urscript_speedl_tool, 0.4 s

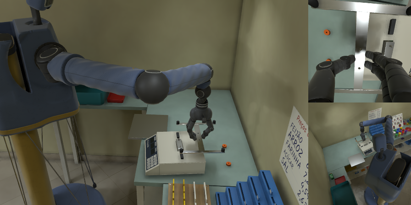R 228 900 1241, 0 100 0, -100 0 0, 23, tips 0 -22 176, 15 23 178, -15 23 178. Base. Camera 1048, 0 49 87, 100 1 0

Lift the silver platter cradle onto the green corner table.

speedl(in_tool([-0.017, -0.233, 0.022, -0.01, 0.00, 0.08]), a=5)
rq_move(241)
set_thumb([0.000, 0.000, 0.000])
set_index([0.000, 0.000, 0.000])
set_middle([0.000, 0.000, 0.000])
set_base([0.000, 0.000, 0.000])
